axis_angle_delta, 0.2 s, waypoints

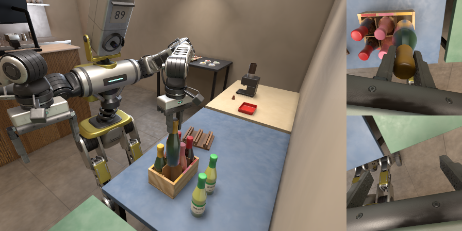R 360 -350 341, 0 0 -100, 0 -100 0, 110. L 490 -19 310, 0 0 -100, -16 -99 0, 28. Base. Camera 847 -430 663, -58 65 -49, 73 68 4

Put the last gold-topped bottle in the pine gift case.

right position: -0.1 0.0 0.0
left position: 0.0 0.0 -1.1; rotation: -0.08 -0.18 0.98 0.1; gripper: 0.0
base: 0.0 0.0 0.0
